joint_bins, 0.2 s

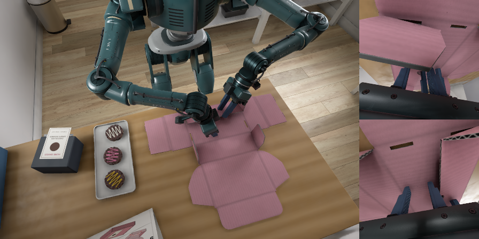R joints 72 29 -79 91 85 -73 -30, 485 -32 18, 2 37 -93, -100 2 -1, 39. L joints 72 41 -85 116 69 -57 -22, 434 30 38, 25 -51 -83, 95 -5 32, 37. Torso joints 370. Base. Camera 796 -254 724, -48 14 -87, 29 96 -1

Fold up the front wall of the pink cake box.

128 128 128 128 128 128 128 92 128 128 128 128 128 128 128 81 128 128 128 128
